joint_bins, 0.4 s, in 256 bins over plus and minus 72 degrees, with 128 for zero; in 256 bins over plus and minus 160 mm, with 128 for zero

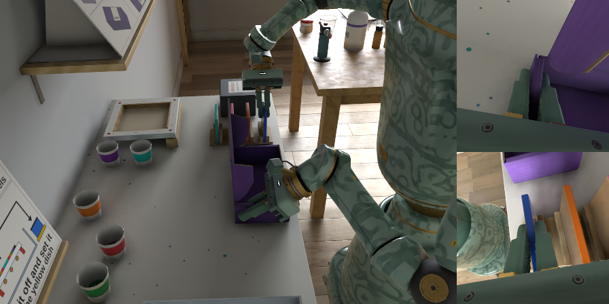R joints 84 65 -92 113 129 -56 -46, 434 -177 878, -2 69 -73, 100 3 0, 8. L joints 35 39 -60 126 20 -96 98, 500 160 832, 81 1 -59, 1 -100 0, 9. Torso joints 271. Base. Camera 509 770 1456, 3 -80 -60, -100 0 -4

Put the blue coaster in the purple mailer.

137 130 132 133 134 118 139 11 128 128 128 128 128 128 128 17 128 128 128 128
